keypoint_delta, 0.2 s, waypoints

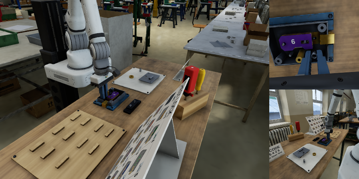R -139 462 703, 1 100 0, -49 0 -87, 11. Base. Camera 490, 1 52 86, 100 -2 0

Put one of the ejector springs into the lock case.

R500502500498500496502500504
